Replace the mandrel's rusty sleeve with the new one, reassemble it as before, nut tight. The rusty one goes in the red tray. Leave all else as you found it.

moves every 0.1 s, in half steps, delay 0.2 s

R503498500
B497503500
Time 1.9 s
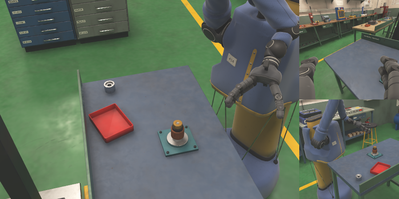C541 R584692454454537419416512553152t500408677i515590678m485590678e563578556

B490510498
B481519496
B471527495
B464534494
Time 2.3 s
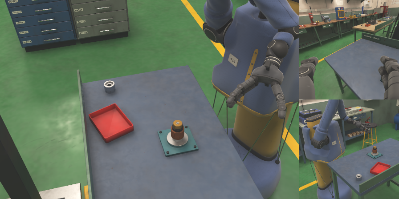C541 R588692454454538420416512553152t500408677i515590678m485590678e569578556

B459539493
B457542493
B457542493
B458540493
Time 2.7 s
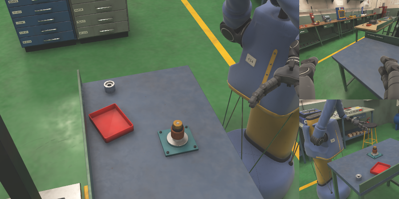C541 R611692452452537420417512555152t500408677i515590678m485590678e592578554

B462536493
B470530495
B478522497
B487512498
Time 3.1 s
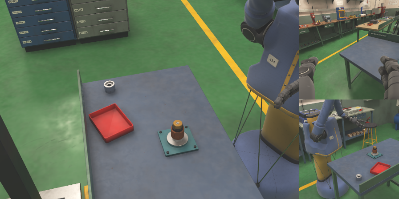C541 R631692449451537422419512557152t500408677i515590678m485590678e614578552

hold
hold
hold
hold
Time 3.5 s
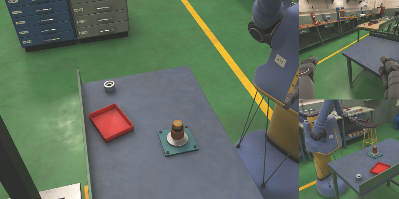C541 R634692448450538422419512557152t500408677i515590678m485590678e618578552

R507498501
hold
hold
hold
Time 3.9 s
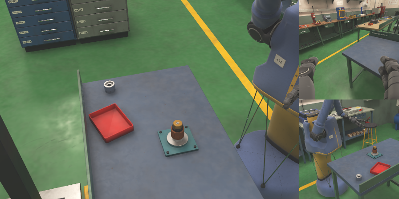C541 R634692448450538422419512557152t500408677i515590678m485590678e618578552

R496498502498504493500t500507500i500493500m500493500
R490500505495506485500t500512500i500488500m500488500
R483502506492508479500t500511500i500489500m500489500
R476502505490514472500t500509499i500490499m500490499
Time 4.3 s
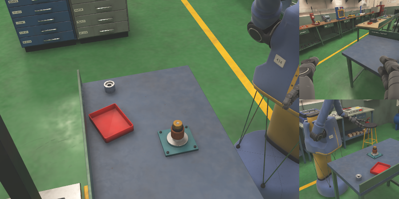C541 R633692449451539422421518559145t500415677i515583679m485583679e615578552

R462502509487522455500t500507499i500489499m500489499
R448504512482530440500t500506500i500489500m500489500
R434506515479540429500t500506500i500488500m500488500e377524542
R430506517477546424500t500507500i500488500m500488500e375530547
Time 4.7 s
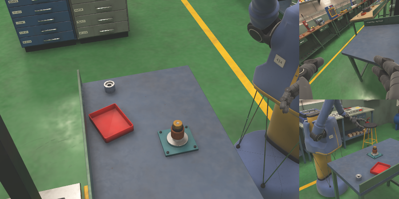C541 R624694451453547426442547567121t500426677i515569678m485569678e598581556

R430506517477550424500t500508500i500488500m500488500e376536549
R430506517479554426500t500508500i500488500m500488500
R430506514482558429500t500509500i500488500m500488500
R430506514483560430500t500509500i500495500m500495500
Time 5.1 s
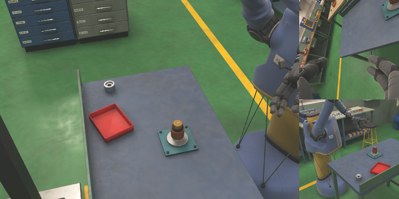C541 R608696455458561433506575565098t500434677i515555678m485555678e572588567

R430508514483562433500t500509500i500495500m500495500
R430508514483566436500t500510500e418548547
R431508515486568438500t500509500i500498500m500498500e432544544
R433506514489570441500i500493500m500493500
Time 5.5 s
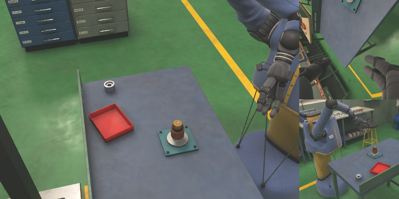C541 R591699458464574443570562537079t500445677i515547678m485547678e551599577

R430508514489574444500t500502500i500499500m500499500e456528541
R428508513491576445500t500506499i500496499m500496499e472514545
R431504515494578448500t500501500i500503500m500503500e467522535
R430506514495580452500e460538523
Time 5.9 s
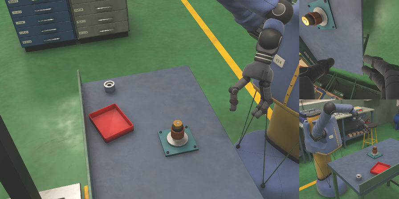C541 R575701462472585455596524484069t500452677i515544678m485544678e541605587

R428510513497582456500e465534517
R427510514498584458500i500501500m500501500e487510520
R430506514501586460500e491506513
R433506514503586465500e499498507
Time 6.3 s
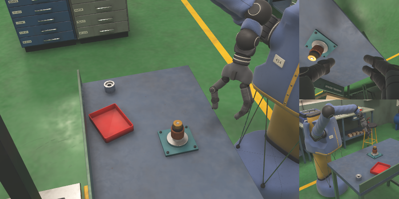C541 R559704465480593468570491430071t500452677i515546678m485546678e535610592

R430508514503588467500e499502499
R430508514506588470500e505494494
R427510514509590473500e511492485
R430506514510590477500e516490477
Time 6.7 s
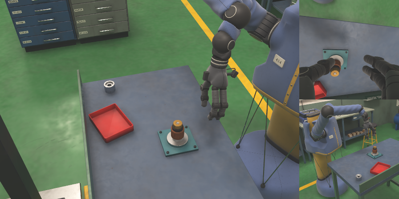C541 R543706469489598482507482402071t500452677i515546678m485546678e535610592

R435506514512584481500e507500471
R441506511512576487500e511496467
R456506509510556493500e512494470
R473502505507538495500e505502477
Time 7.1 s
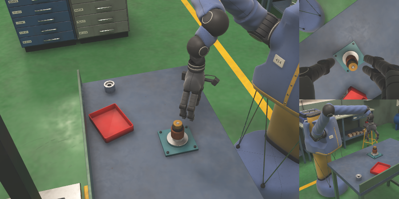C541 R528708472498600495445494417071t500452677i515546678m485546678e538608587

R483500504506526497500
R487500502504518498500
R494498500503510500500
hold
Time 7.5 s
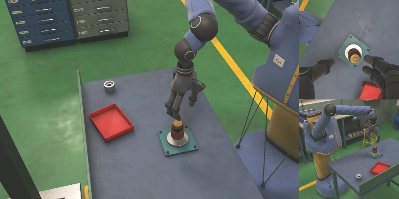C541 R523709474501600499427500432071t500452677i515546678m485546678e539609583

hold
hold
hold
R504498498
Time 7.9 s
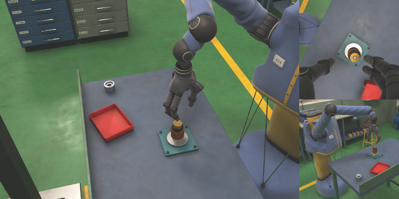C541 R523709474501600500426501433071t500452677i515546678m485546678e539609583

R507496498
hold
hold
hold
R497512497500506500500t500508500i500492500m500492500
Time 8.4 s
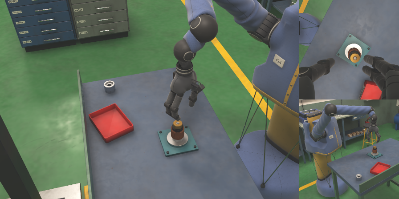C541 R523709473501600500426500433071t500452677i515546678m485546678e539609583

R490528493500514500500t500512500i500488500m500488500
R484540491499520501500t500512500i500488500m500488500
R483546492499522501500t500504499i500497499m500497499
R487544493501518501500t500514497i500489498m500489498e480530487
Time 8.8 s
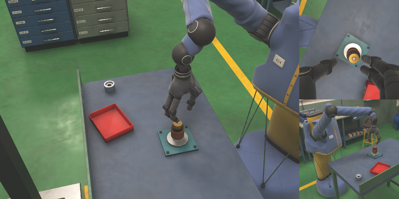C541 R521714472500600500420500440051t500462677i515537678m485537678e535613581

R494538495500512500500t500504499i500497499m500497499e485524486
R500530497t500512498i500491499m500491499
R501524501t500495501i500502501m500502501
R503514500
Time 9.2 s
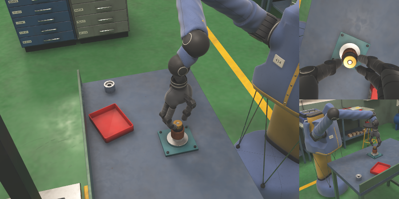C541 R518723471500600500415500448036t500471675i515530677m485530677e532618580

Rt500493502
hold
hold
R503494500t500504500i500496500m500496500
R501494501t500505500
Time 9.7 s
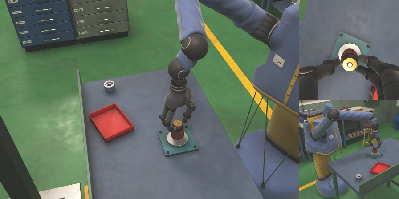C541 R518726471500600500415500448044t500466677i515532678m485532678e531619580

Rt500505500i500496500m500496500
R503496500501498501500t500505500i500496500m500496500
Rt500505500i500496500m500496500
R504498498500498500500t500505500i500496500m500496500
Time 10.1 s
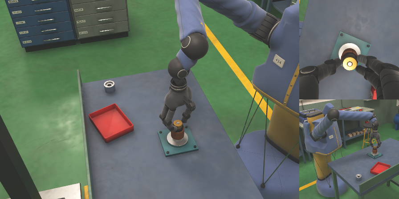C541 R518725471500600500415500448035t500471677i515528678m485528678e531619580

R503498500500494500500t500500499i500496500m500496500
R501498499500482500500t500506498i500497499m500497499
R501498499500450500500t500518493i500488496m500488496e510488495
R501498501500418500500t500529488i500481493m500481493
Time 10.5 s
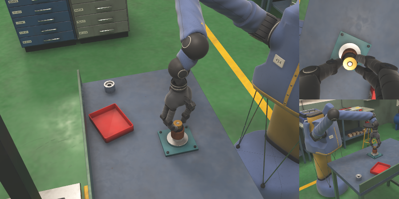C541 R518725471500600500417500444030t500472677i515525678m485525678e532619579

R501496501500402500500t500532486i500479492m500479492e522476493
R500496500500400500500i500479492
R500496500500400500500m500478492e527472492
R499496499500400500500
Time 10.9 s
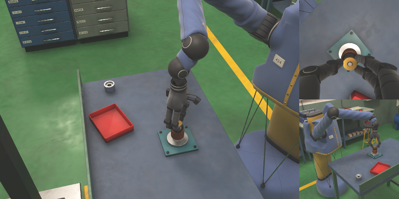C541 R518725472500600500465500406026t500475676i515524677m485524677e536613579

R500496497500400500500e531472487
R500496497500400500500
R500496497500400500500e535474486
R500496497500398500500
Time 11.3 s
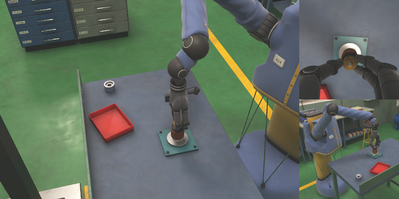C541 R517725472500600500540500408026t500475676i515524677m485524677e543606577

R500496497500396500500e538472483
R500496497500396500500
R501496496500396500500
R503496497500396500500e540476480
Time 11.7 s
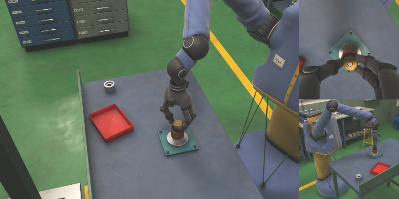C541 R517725471500600500593500463026t500475676i515524677m485524677e552600574

R503496497500396500500
R503496497499396501500
R504496498499400499500e519490488
R504496498500404500500e505498491
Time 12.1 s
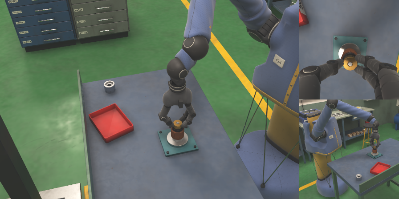C541 R517725471500600501592500540026t500475676i515524677m485524677e561594570

R504496498500404500500e498502496
R504496498500404500500e497504497
R503496500500404500500e497504497
R504496501500404500500e496504499
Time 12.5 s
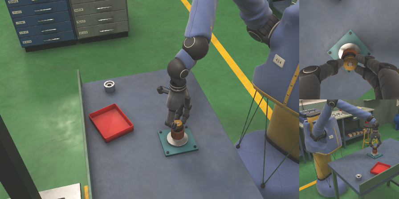C541 R517725470500600500540500592026t500475676i515524677m485524677e562593569

R504496501500404500500e496504499
R504496501500406500500e496504499
R504496501500406500500e497502497
R501496501500404500500e497502497
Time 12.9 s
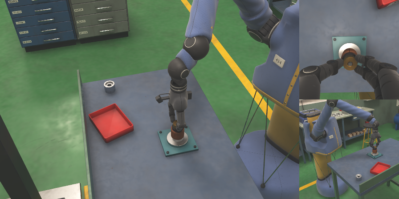C541 R518725470500600500468500595026t500475676i515524677m485524677e562593570

R501496501500404500500e496504499
R501496501500406500500e496504499
R501496501500406500500e496504499
R501496501500408500500e494504497
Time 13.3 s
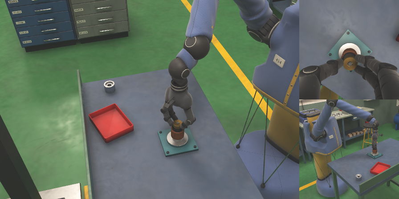C541 R518725471500600500413500550026t500475676i515524677m485524677e562593570

R501496501500436500500
R500496500500474500500
hold
hold
